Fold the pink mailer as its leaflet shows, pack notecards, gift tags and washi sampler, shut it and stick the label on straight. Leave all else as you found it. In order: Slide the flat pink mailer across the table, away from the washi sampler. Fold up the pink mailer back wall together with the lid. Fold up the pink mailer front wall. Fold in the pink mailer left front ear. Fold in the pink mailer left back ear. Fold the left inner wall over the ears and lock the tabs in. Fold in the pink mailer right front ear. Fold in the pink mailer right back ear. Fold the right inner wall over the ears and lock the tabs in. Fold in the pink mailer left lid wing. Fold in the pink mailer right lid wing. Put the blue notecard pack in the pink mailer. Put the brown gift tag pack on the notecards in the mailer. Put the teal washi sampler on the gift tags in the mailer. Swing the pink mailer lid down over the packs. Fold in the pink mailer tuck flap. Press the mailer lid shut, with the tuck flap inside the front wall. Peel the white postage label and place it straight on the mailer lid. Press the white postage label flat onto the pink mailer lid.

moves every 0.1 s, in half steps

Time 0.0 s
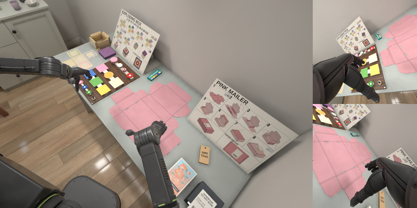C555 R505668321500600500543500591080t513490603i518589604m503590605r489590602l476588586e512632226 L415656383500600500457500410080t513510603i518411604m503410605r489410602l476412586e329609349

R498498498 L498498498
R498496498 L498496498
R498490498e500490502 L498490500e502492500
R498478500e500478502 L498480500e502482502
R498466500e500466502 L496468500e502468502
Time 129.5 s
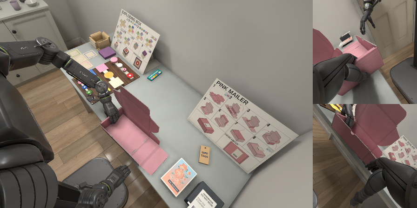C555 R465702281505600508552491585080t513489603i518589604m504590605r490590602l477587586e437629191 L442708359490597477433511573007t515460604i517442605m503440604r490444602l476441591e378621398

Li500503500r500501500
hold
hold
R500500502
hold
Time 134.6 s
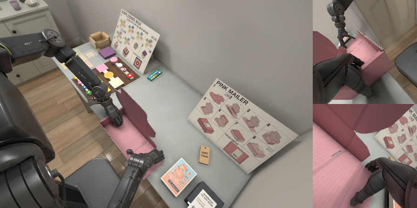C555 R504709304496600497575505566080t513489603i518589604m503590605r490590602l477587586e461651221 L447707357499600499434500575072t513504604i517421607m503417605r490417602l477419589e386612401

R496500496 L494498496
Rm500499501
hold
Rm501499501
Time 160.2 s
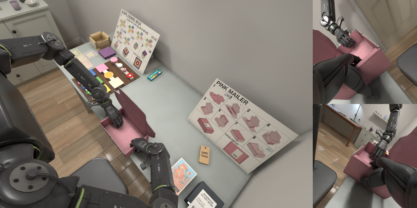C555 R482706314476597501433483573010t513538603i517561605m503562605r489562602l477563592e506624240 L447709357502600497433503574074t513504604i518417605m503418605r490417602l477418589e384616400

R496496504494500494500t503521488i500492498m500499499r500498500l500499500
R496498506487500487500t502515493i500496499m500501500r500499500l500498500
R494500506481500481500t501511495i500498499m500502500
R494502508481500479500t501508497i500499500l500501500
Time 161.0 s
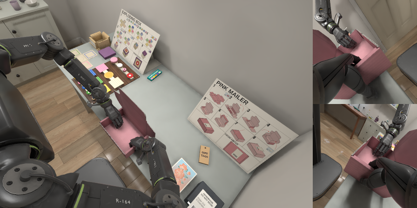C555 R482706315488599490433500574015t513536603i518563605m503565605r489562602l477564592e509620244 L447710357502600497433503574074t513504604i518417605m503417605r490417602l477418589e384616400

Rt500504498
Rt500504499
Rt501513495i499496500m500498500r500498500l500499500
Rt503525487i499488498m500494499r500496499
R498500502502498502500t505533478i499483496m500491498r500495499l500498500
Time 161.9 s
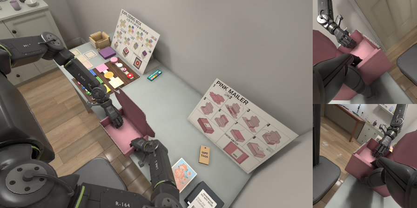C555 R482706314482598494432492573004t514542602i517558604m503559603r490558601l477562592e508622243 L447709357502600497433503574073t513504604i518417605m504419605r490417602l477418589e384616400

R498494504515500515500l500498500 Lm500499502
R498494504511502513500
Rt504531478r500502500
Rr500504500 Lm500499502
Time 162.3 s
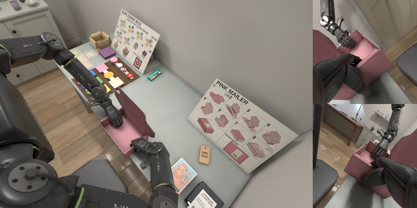C555 R482706314477597499432485572004t514541603i517557604m503558603r489558602l477562591e506624241 L447709357502600497433503574073t513504604i518417605m503418605r490417602l477418589e384616400

R498494504504504504500i500487496r500503500
Rr500497499 Lm501498502
hold
R498496504502504502500t504529481i500489496m501498499
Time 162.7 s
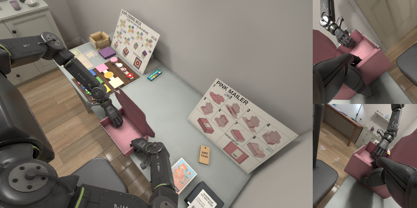C555 R482706314477597499432485572004t514541603i517557605m503558603r489557601l477562591e506624241 L447709357501600497433503574073t513504604i518417605m504418605r490417602l477418589e384616400

R495498508490502499500t502522487i500493497m501501500r500499500
R495500510480502499500t501518491i500496499m500502501r500501501l499498500 Lm500498502
R495506510480502503500t500514493i500497499m500503501 Lm500497502
R497512508488502507500t500512495i500498500l499500500
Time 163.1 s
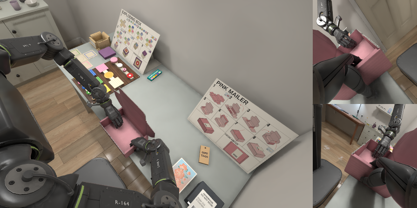C555 R482706315478597490432492573006t514540603i518558604m504560604r489558602l477561591e508623244 L447709357501600498433503574073t513504604i518417605m503419605r490417602l477418589e384616400

R498516506495502510500t499510496i500499500r500501500
R498520504t499509496i500501500l500501500
R496522504t498509496m500501500 Lm501496502
R496522502500502504500t500510496l500499500
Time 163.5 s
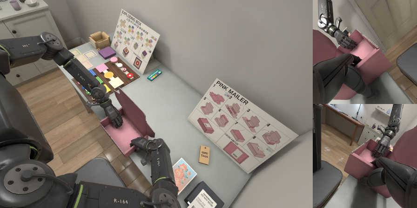C555 R482708315476597490432490573009t514538604i518558604m504561604r489559602l477562591e507624246 L447709357502600498433503574074t513504604i518417605m503418605r490417602l477418589e384616399

R496522502t500510496
hold
Rt499510496
hold
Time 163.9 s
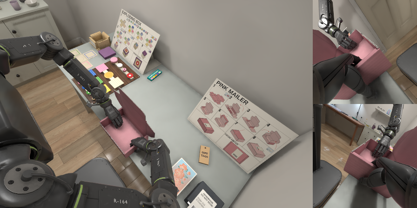C555 R482708315476597492432489572010t515537604i518559604m504562604r489559602l477561591e506625246 L447709357502600498433503574074t513504604i518417605m503418605r490417602l477418589e384616399

Ri500501500m500501500 Lm502496502
Rt499510496
hold
hold
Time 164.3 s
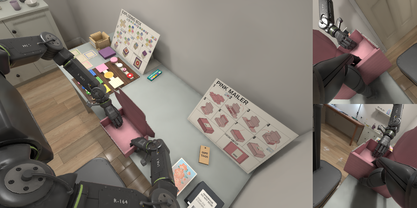C555 R482708315476597492432489573012t515537604i518560604m504562604r489559602l477561591e506625246 L447709357502600498433503574074t513504604i518417605m503417605r490417602l477418589e384616399

R498508500 L496512500
R500502500 L498506502
R511500513 L511506513
R526500526 L526506526m502496501
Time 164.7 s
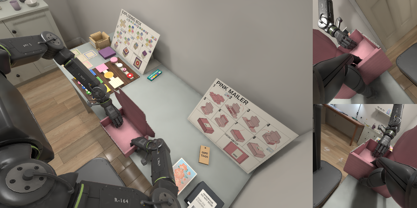C555 R483708316476597491432490573012t515536604i518560604m504563604r489559602l477561591e507625246 L448709358500600498433502574074t513504604i518417605m505417606r490417602l477418589e385615400

R540502537 L538508536
R545502541 L545508541
R545504543 L547508543
R543504541 L543508541502502502500m499497500
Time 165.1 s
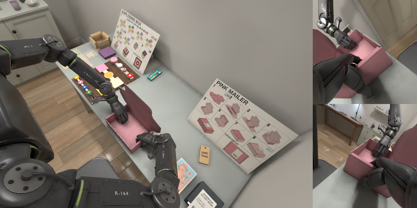C555 R490708323475596490432490573012t515536604i518560604m504563604r489559602l477561591e506626253 L455709365500600498433501575074t513504604i518417605m506416606r490417602l477418589e386618398

R530504528 L530508528m498497500
R517502515 L517508515
R506502506498504502500 L506508504m497498500
hold
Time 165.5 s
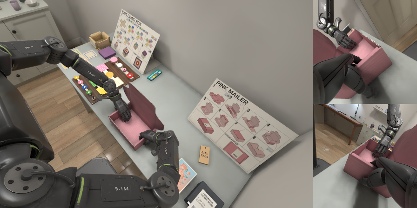C555 R493708325475596490432490573012t514536604i518560604m504563604r489559602l477561591e506626257 L458709368500600498434501575074t513504604i518417605m505416605r490417602l477418589e388619397

Lm497498500
Lm497498500
R500502500t499506498i500502501m500502501r500502500l500502501
R500496500t498488502i500510502m500509501r500511501l499507501
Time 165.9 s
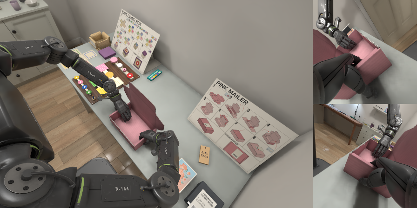C555 R493708325475596490433490573013t514536604i518561605m504563605r489560602l477563592e506626257 L458709368500600498434501575074t513504604i518417605m503417605r490417602l477418589e388619397

R500492500t498467502i500519501m500517501r501516501l499517499
R500486500t499462500i500520500m500518500r500519500l498518497
R500478498t500469498r500515499l500515496 L498494502m499499501
R498464498 L496470504m499500501
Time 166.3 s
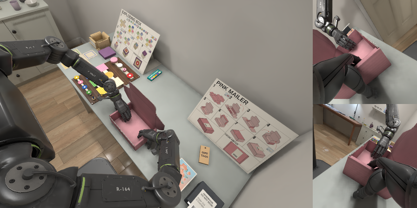C555 R493705325474596490433490574069t513500605i518582606m504582605r489581602l476582589e507625256 L458709368499600498434501575075t513504604i518417605m502415605r490417602l477418589e388619397

R500448498504502494500t500494499 L492442503500498502500m500501501
R498428498513506485500l500501499 L488418503492496501500m501502500
R488418505521510477500 L480410503484492497500m502502500
R471422520528514472500 L473414508475488490500
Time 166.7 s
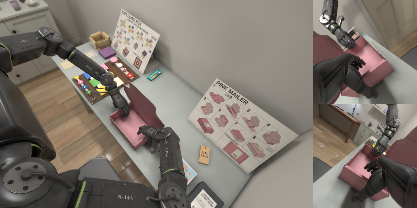C555 R493694326483599498435490575074t513496605i518582606m504583605r489583602l477581589e511618248 L456696368500600494432505573074t513504604i518417605m503417605r490417602l477418589e384611401

R447442545524514475500 L467432518471484482500
R425472571515510481500 L462452532472482474500
R421516581501504486500 L459470543474478468500
R433564570491502487500 L457480551478476467500
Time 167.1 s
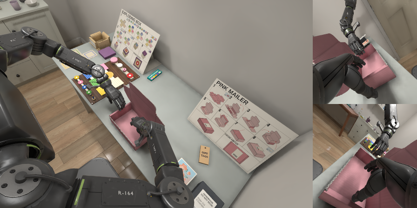C555 R482691337495600506438492578074t513496605i518582606m504583605r489583602l477580590e512615251 L451688373516596479427526563074t513504604i518417605m504417606r490417602l477418589e368612402

R457590545489500489500 L459488553480474465500
R479594519 L459490551484474465500
R492582503 L463494548484472465500
R498574496 L469498546484470465500
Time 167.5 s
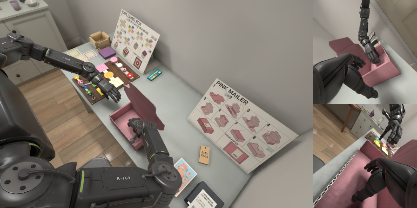C555 R478706341498600501438498578074t513496605i518582606m504583605r489583602l477580590e508622262 L445685381538589474426546548074t513504604i518417605m504417606r490417602l477418589e353617397

R498556496500500498500 L479508549484468467500
R500534498 L493518554486466469500
L506528561488464471500
L522534564488462471500
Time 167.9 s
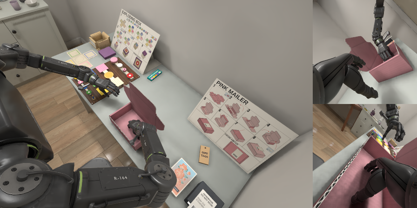C555 R478710342499600502438498578075t513494604i518582606m504581604r489583602l477580590e505625264 L444688390558578476428563530074t513504604i518417605m504417606r490417602l477418589e347624391

L540532561490462471500
Rt499504500m499502501 L559526550494460474500
L560516536495466480500
Rt499505501m499503502 L541510519
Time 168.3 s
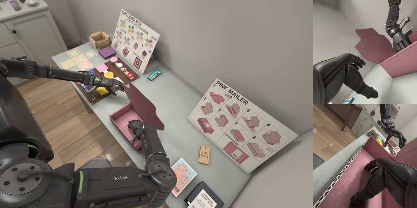C555 R478710342499600502438498578076t513493604i518582606m504582604r489583602l477580590e505625264 L453691399572568485434574513074t513504604i518417605m504417606r490417602l477418589e353635384

hold
Rt499506501m498503502
hold
Rt498506501
hold
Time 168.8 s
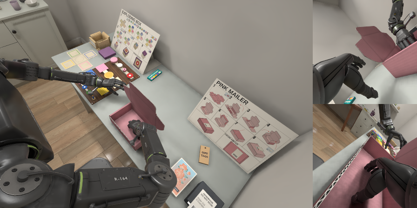C555 R478710342499600502438498578075t513494604i518582606m504582605r489583602l477581589e505625264 L455691399573567487434574511074t513504604i518417605m504417606r490417602l477418589e355637383

Rm498503502
Rt498507502 L502500502
Rm498504502 L504500502
hold
Rt498507501m498504501
Rt499504501m499502500
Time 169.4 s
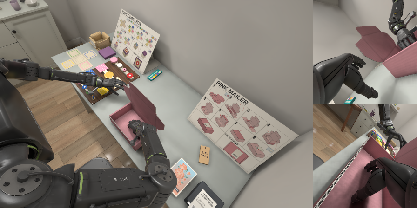C555 R478709342499600502438497578074t513495605i518582606m504582606r489583602l477581589e505625263 L455691400573567487434574511074t513504604i518417605m504417606r490417602l477418589e355637383

Rt500508502i500497501m499499500
Rt500514502i500493501m500497500
Rt500517502i500492501m500496500 L504500496
Rt500518502i500493501 L513500479
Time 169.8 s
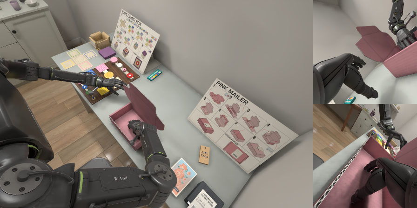C555 R478710342499600502438498578073t513495605i518580606m504582605r489583602l477581589e505625264 L455692400573567487434574511074t513504604i518417605m504417606r490417602l477418589e355637383

L521502459
Rt500516502 L504502444502500502500
Rt500514502i499495501m499497501 L480500439501500508500
Rt499513501 L466494440505500520500
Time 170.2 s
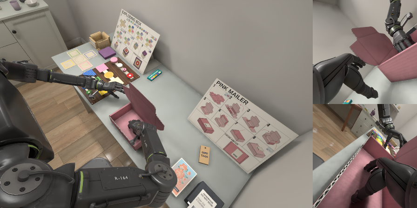C555 R478710342499600501438498578072t514495605i518580606m504581605r489583602l477582589e505625264 L456692393572568488433573511073t513504604i516420606m504417606r490417602l477418589e352638381

Rt499512501i499496500m499498501 L470488440506498532500
L482484441506492538500i502496499
Rt500511502i500497500 L492482443505484540500i503494499
Rt500510501i500499500m500500501 L501480446504478538500i503494499
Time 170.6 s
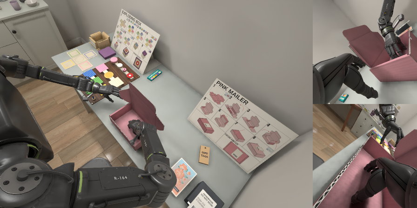C555 R478710342499600502438498578073t513495604i518579606m504581605r489583602l477582589e505625264 L451691384558581493419558509072t513504604i516420606m504417606r490417602l477418589e344632383

Rt500508501i500500501 L509480446504472536500i503494499
Rt500506501i500501500 L517480451502468532500i503494499
Rt499505501m500501501 L523482453500464528500
R500516494t499504501i500501499 L527484458499462522500i503495499
